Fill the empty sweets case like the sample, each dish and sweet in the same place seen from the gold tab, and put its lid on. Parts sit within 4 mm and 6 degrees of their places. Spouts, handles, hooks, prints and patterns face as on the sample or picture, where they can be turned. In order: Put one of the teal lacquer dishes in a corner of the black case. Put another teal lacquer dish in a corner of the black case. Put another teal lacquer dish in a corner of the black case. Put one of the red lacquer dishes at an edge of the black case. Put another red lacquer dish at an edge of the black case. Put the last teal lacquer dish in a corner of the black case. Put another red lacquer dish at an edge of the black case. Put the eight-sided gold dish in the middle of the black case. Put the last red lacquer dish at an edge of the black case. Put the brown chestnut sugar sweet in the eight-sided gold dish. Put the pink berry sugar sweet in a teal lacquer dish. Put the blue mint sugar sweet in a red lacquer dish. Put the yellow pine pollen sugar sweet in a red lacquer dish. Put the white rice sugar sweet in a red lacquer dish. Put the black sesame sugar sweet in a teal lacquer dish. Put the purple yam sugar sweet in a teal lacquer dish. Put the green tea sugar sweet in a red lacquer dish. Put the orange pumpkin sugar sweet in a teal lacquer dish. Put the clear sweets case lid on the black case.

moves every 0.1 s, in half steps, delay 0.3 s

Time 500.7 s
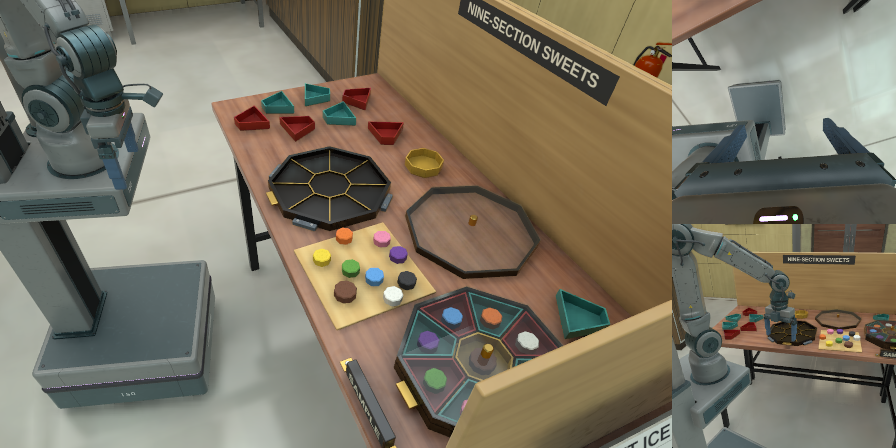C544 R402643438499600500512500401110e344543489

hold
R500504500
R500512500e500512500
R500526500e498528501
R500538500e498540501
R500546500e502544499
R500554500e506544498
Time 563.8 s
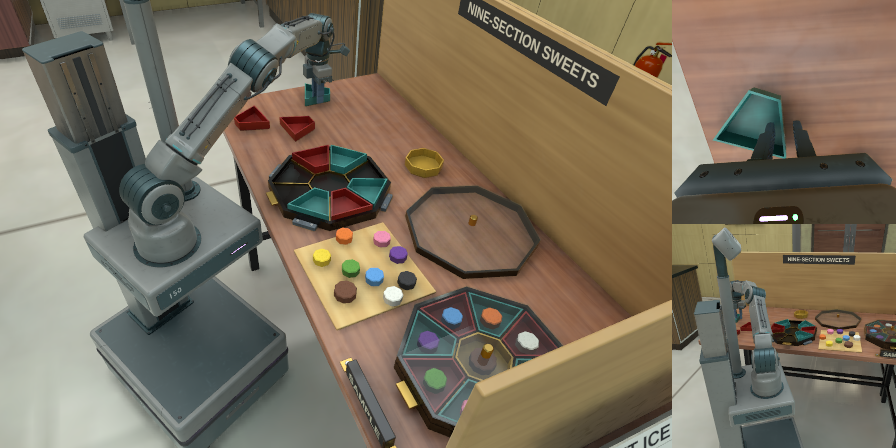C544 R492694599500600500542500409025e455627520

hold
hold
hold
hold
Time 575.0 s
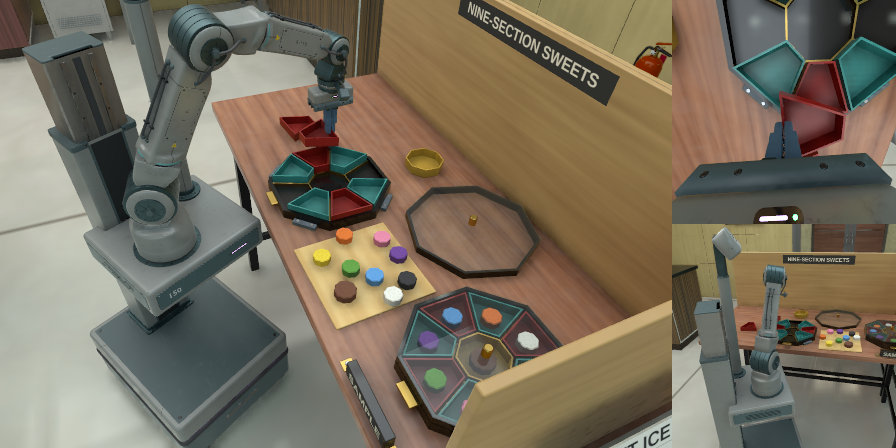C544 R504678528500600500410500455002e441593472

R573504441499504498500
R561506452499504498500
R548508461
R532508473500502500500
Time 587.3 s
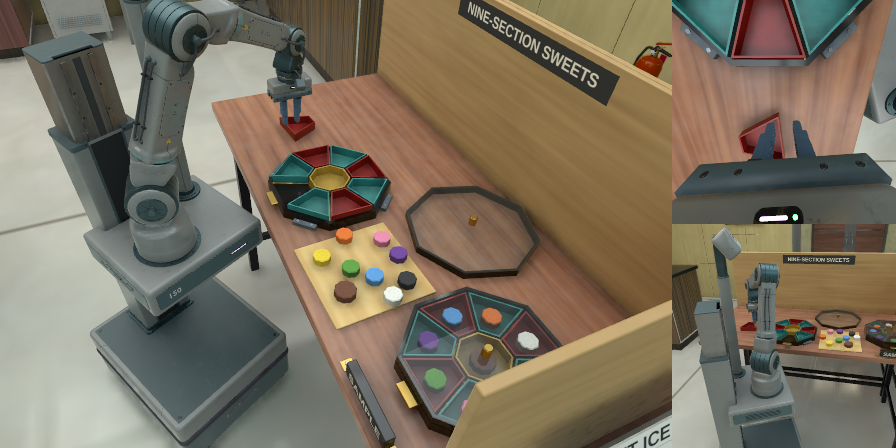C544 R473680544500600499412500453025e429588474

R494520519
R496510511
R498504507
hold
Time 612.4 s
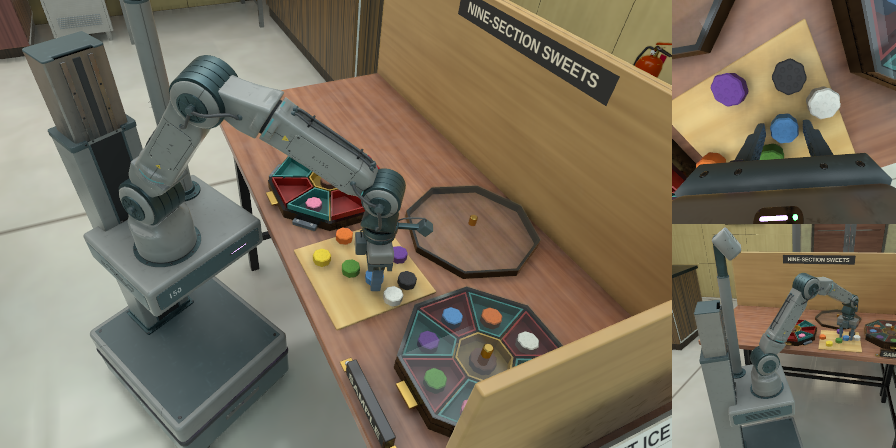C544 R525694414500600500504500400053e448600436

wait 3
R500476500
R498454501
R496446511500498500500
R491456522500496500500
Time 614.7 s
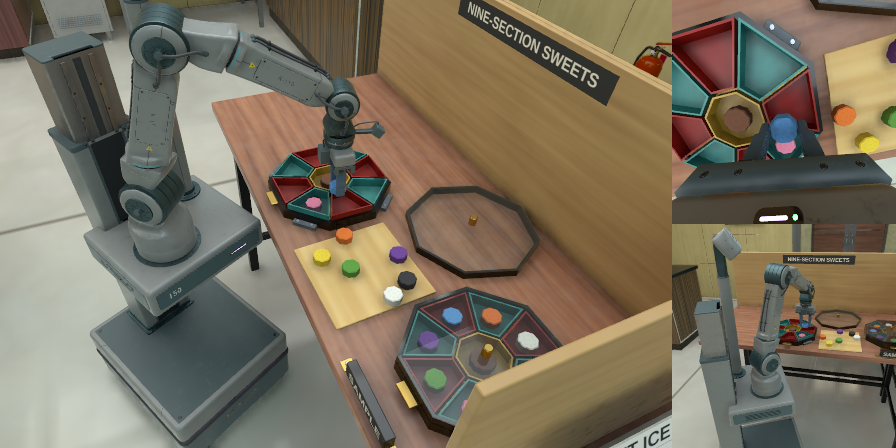C544 R505680473500600499525499403039e426586458

R466502595500490500500
R470504587501490502500
R475506574501492502500
R480506557500492500500
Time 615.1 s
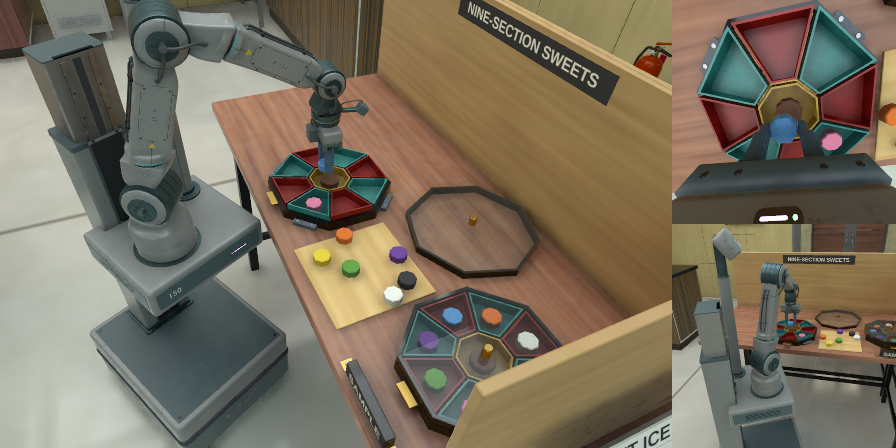C544 R498680495500600500532500405039e424586463

R486506538
R492508523502496499500
R497508510
R500506503
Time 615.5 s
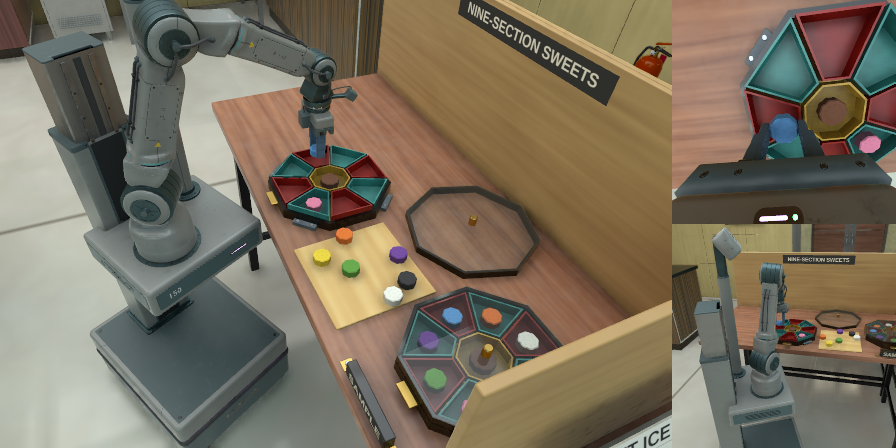C544 R493682511500600499538500408039e426587466

hold
R500502500
hold
hold
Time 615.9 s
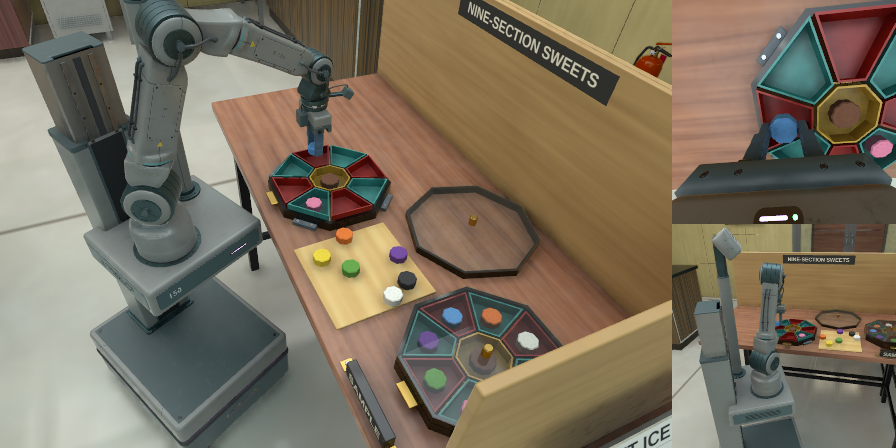C544 R492683514500600500540500408039e427587466

R499514498
R499530498
R499536498
R500532497
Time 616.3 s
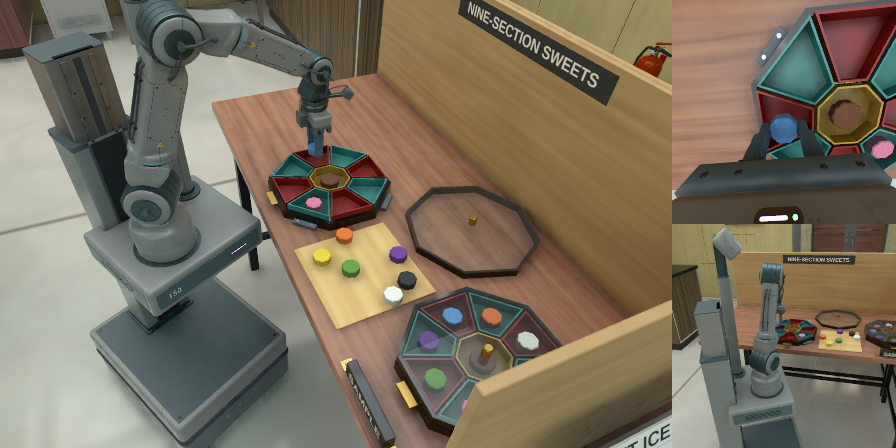C544 R492684514500600500540500408039e428587467

R500524497
R500516500
R498508501
hold
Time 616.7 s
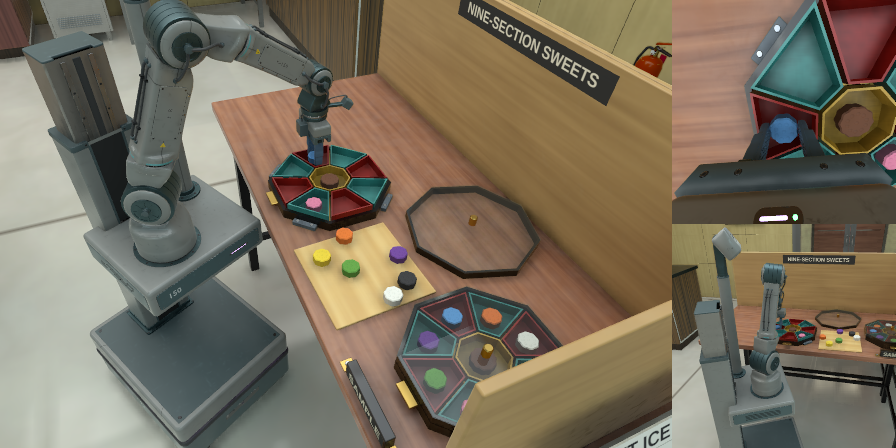C544 R491690514500600500540500408039e431588467

hold
R499500498500500500504
hold
R502500499
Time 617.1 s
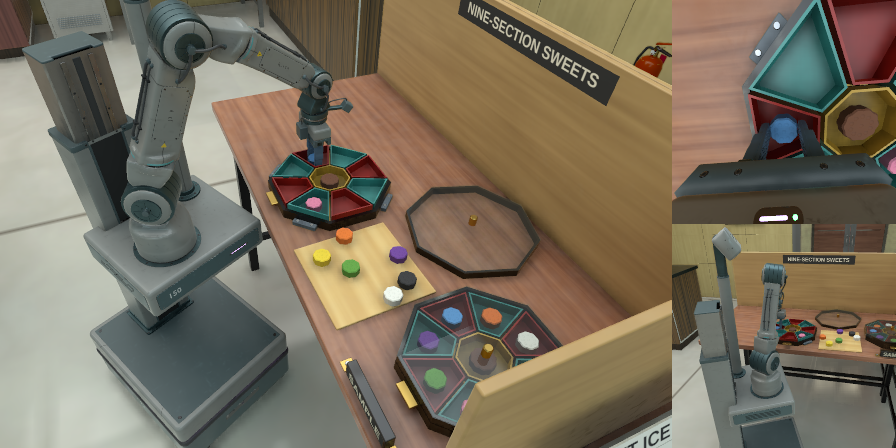C544 R491692514500600500540500408039e432588467

hold
R500486500
R500462500
R501448494
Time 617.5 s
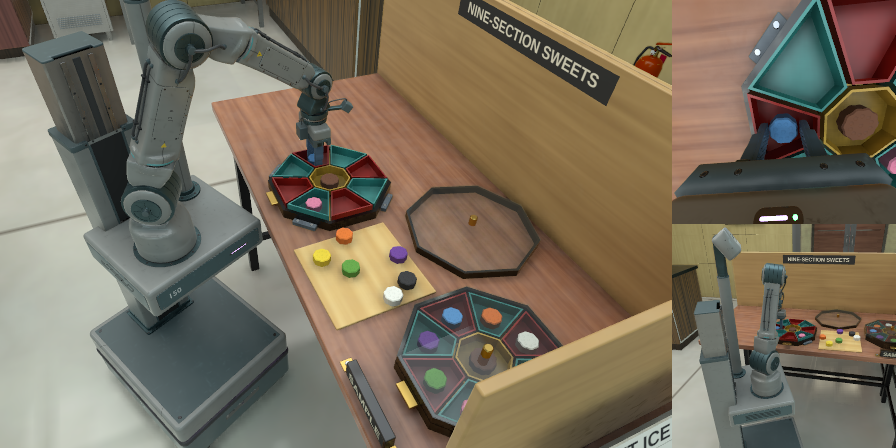C544 R491692514500600500540500408043e432588467

R500450483
R502458466500500500510
R503468448
R506478428
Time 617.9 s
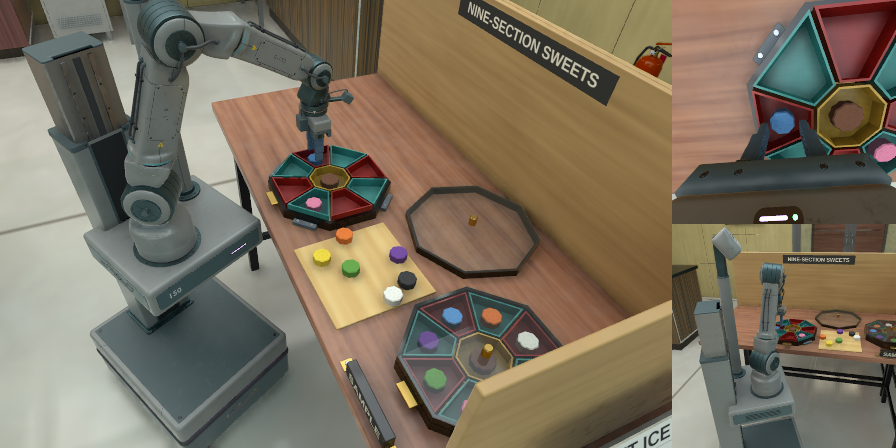C544 R492685513500600500540500408043e428587466

R507486410
R508490397
R509496388
R509500386
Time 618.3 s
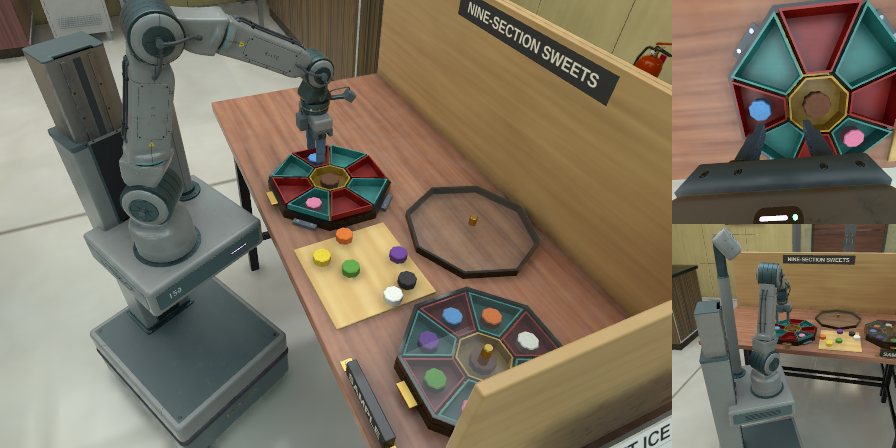C544 R492678500500600500540500408053e421585464

R509500386
R508500387
R508500387
R509500386
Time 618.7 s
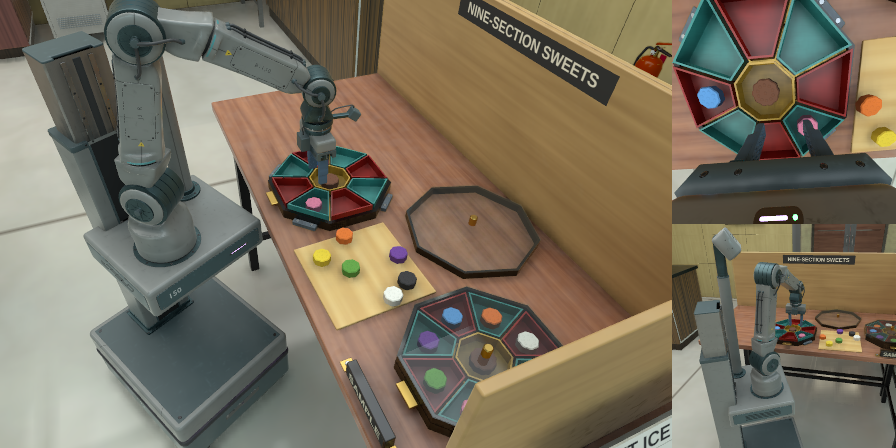C544 R494678477500600501540501408053e415584461

R509500386
R510502390
R508510397
R507518410
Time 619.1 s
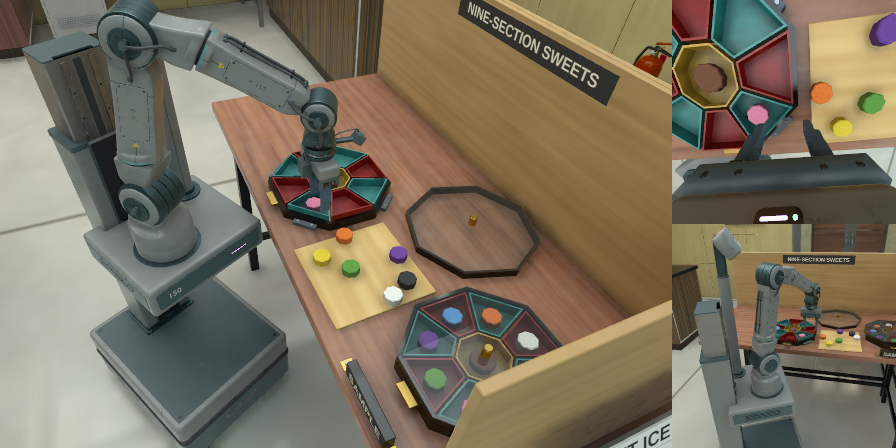C544 R496678453500600501540501408053e415584458

R507524425
R505526446497500500500
R502526466
R501520482
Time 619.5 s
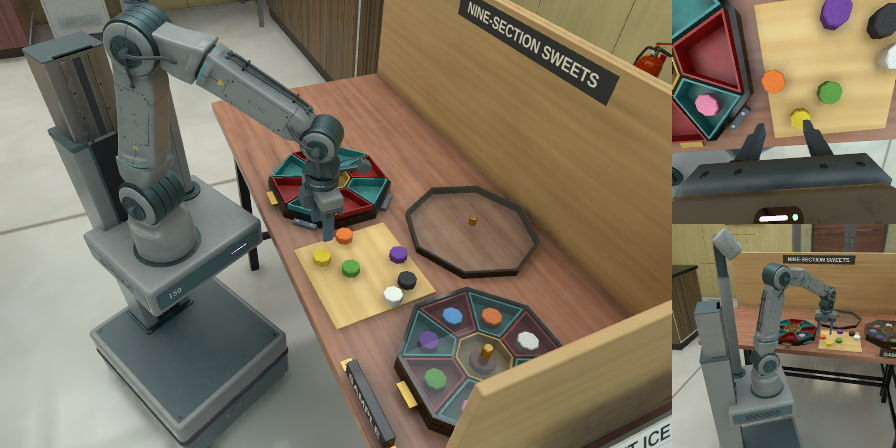C544 R497680433500600501540501408053e419585453

R502510489
R500502493
hold
hold
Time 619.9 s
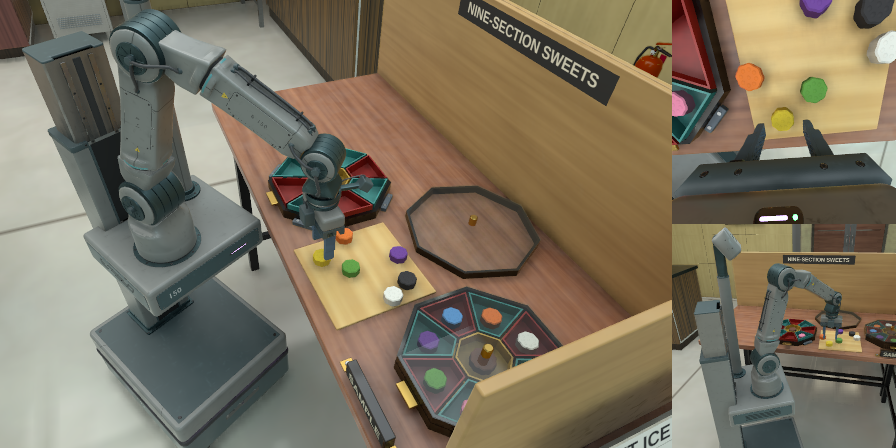C544 R498685426500600500540500408053e423586449

hold
R499520506
R496540508500498500500
R498542507
R498528504
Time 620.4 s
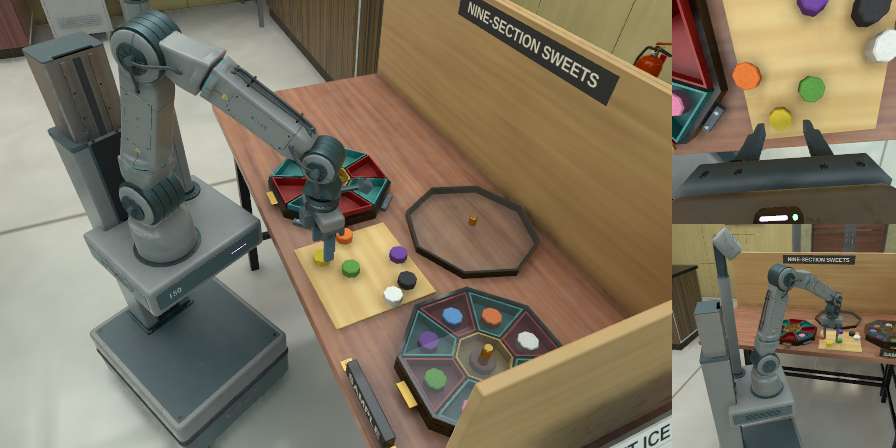C544 R498685425500600500540500408053e423586449

R498520501
R500512500
hold
R500500500
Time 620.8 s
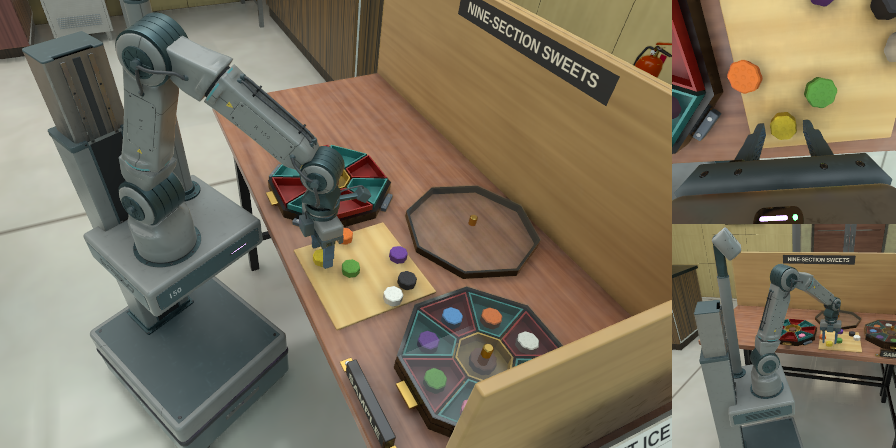C544 R497692427500600500541500409053e426587448

R500500500500500500485
hold
hold
hold
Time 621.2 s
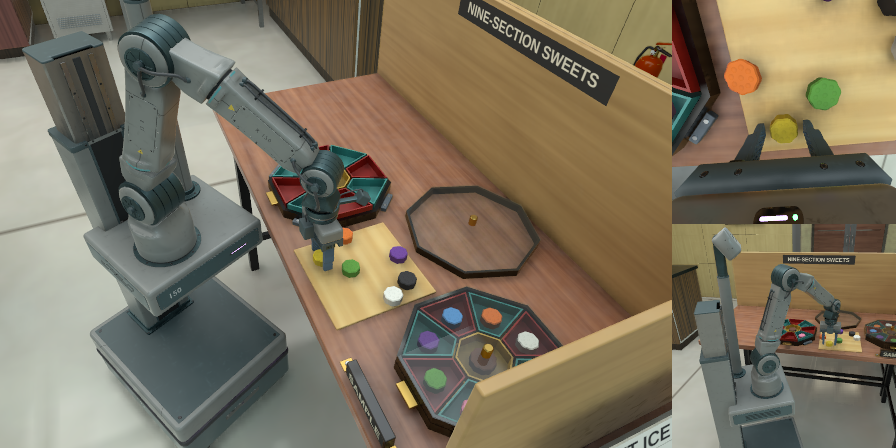C544 R497694427500600500541500409053e426587448

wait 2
R500476500
R500454500
R502446509
R504456519
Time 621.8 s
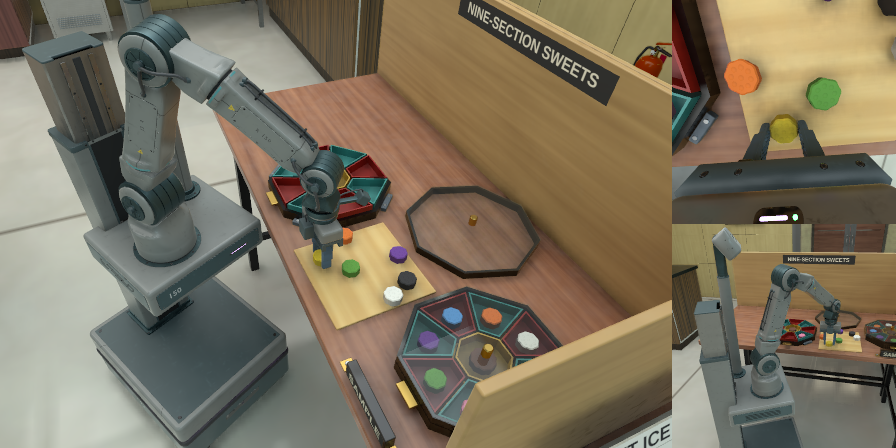C544 R497694427500600500541500409039e427587448

R512464536
R517472550
R523480568
R526488578
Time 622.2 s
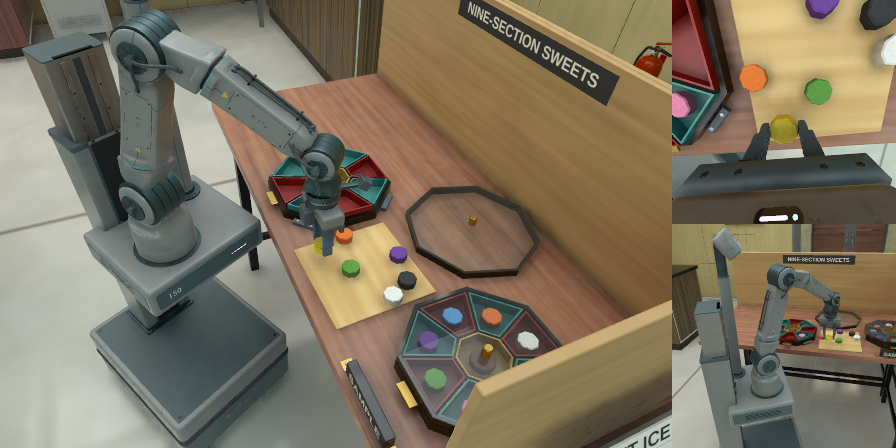C544 R498684428500600500540500409039e422586450

R529494586502500499500
R531498589
R529502586
R527504580
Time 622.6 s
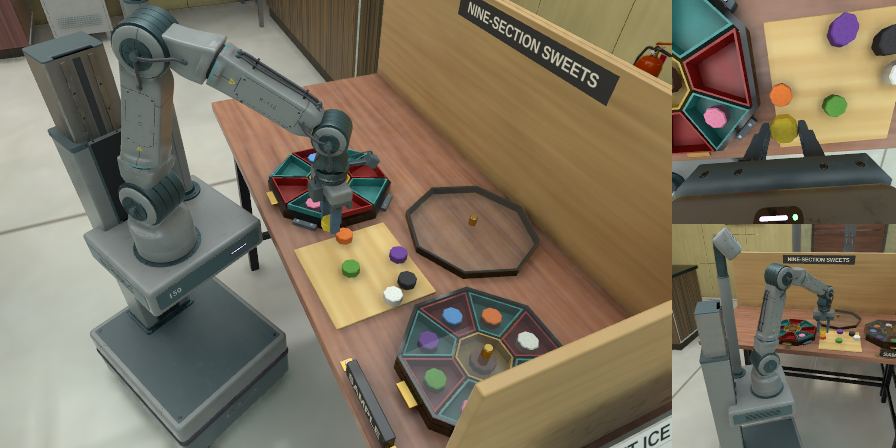C544 R502680439500600500540500409039e423586453

R522506566
R517508552
R511508534
R506508521
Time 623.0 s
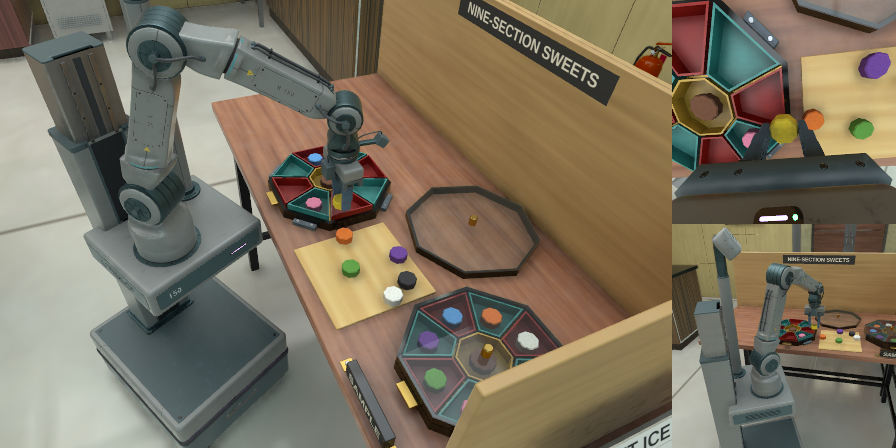C544 R509680459500600500540500409039e428587455

R502508509
R501506502
hold
hold
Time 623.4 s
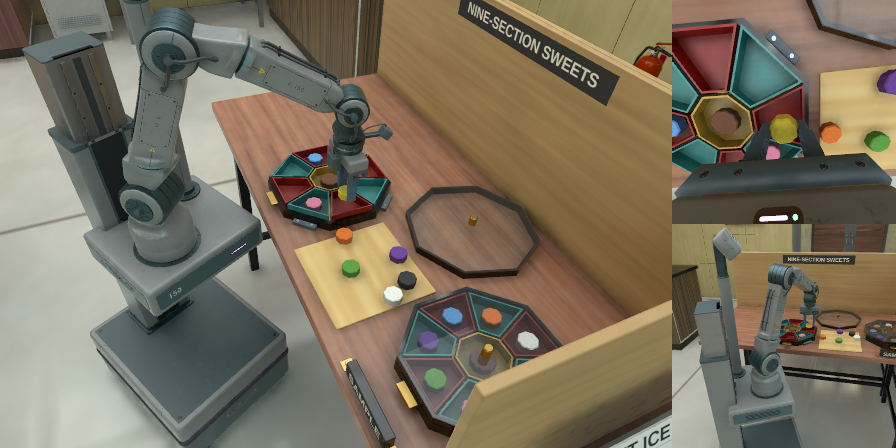C544 R511682468500600500540500409039e431588456

R500500500
hold
R500504500500502500500
R497518500
R497534500
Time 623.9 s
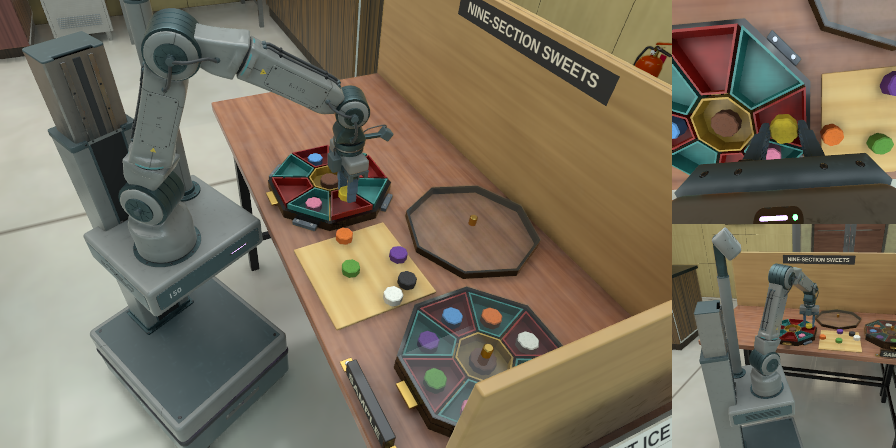C544 R512683468500600500540500409039e432588456

R499538498
R499534498
R500524500
R500516500
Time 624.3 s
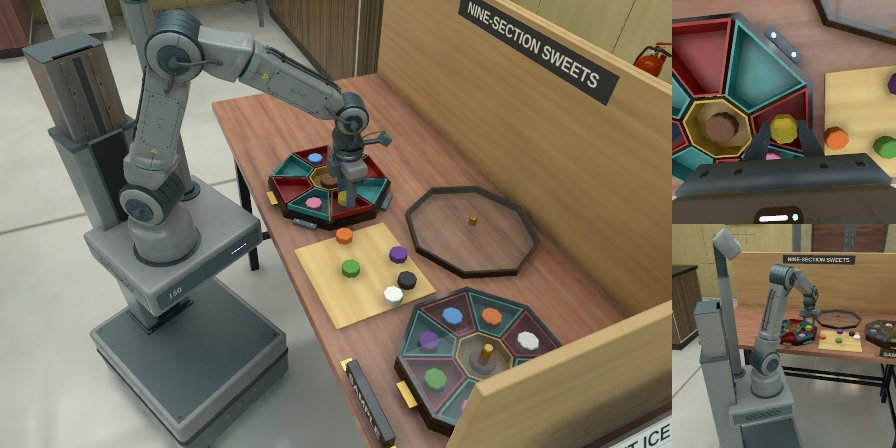C544 R511687468500600500540500408039e433589456

hold
hold
hold
R500502500501502502504
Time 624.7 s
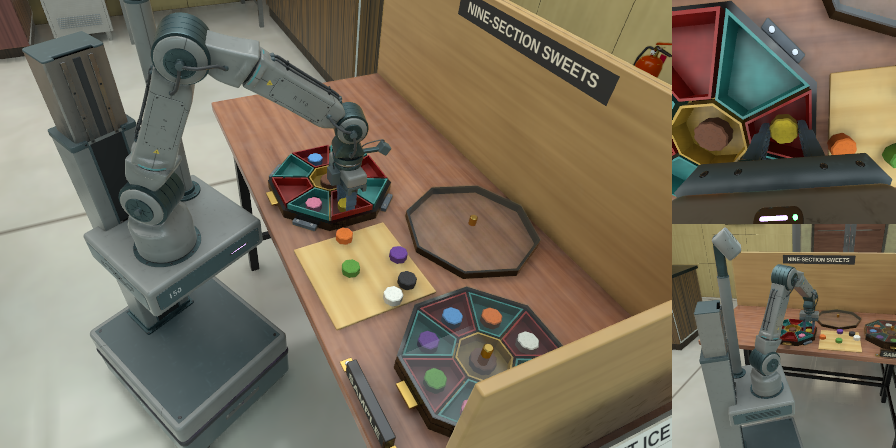C544 R511692468501600500540500408039e435590456

hold
R500496500500500500500
R499474498
R499450498
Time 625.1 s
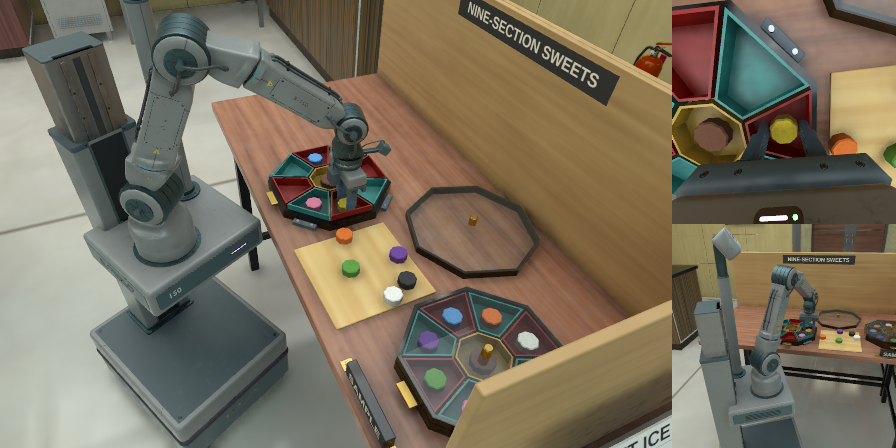C544 R511692468500600501539501408043e436590455

R503432490
R507428480500502500510
R514438462500504500500
R519452446500504500500
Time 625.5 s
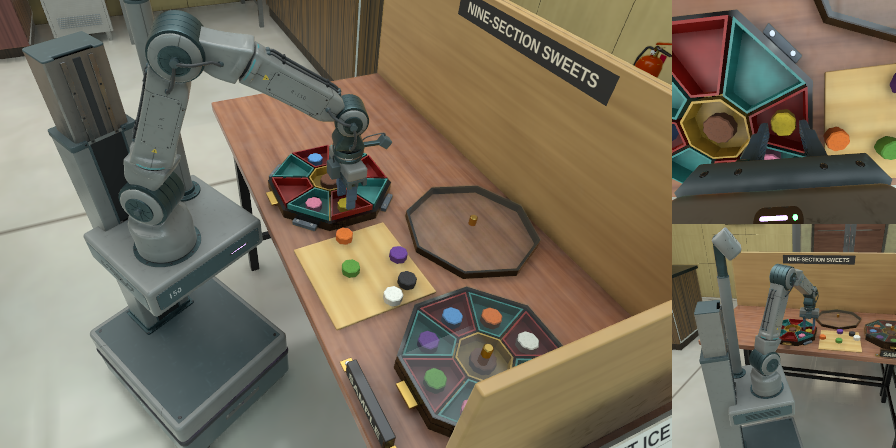C544 R511685467500600500539500408043e433589456

R526468428500506500500
R529480416500506500500
R531492407500506500500
R531498402500506500500
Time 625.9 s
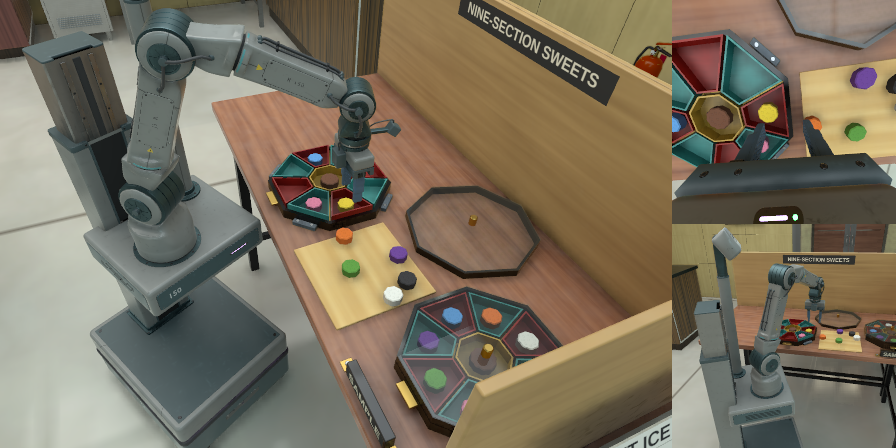C544 R514673458500600500537500407053e430588455

R533500400498506501500
R536500401498506501500
R534500402500506500500
R533502400
